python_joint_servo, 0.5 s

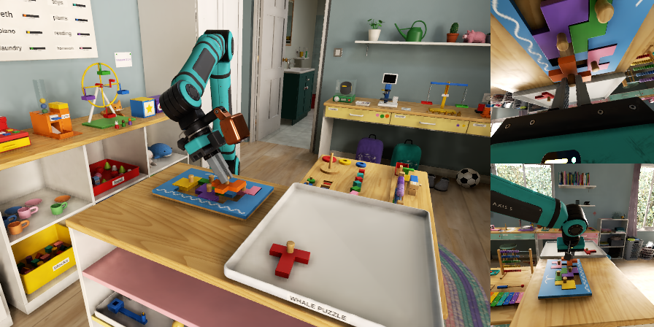R joints -106 8 100 37 64 -85, -233 646 74, -58 4 -81, -6 -100 0, 14. Base. Camera -542 1312 400, 33 -87 -37, -93 -37 2
arm.servo_j([-1.845, 0.139, 1.752, 0.639, 1.118, -1.492])
arm.gripper.move(0.014)
base.move(0.000, 0.000, 0.000)

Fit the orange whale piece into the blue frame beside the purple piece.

arm.servo_j([-1.844, 0.147, 1.766, 0.639, 1.108, -1.508])
arm.gripper.move(0.000)
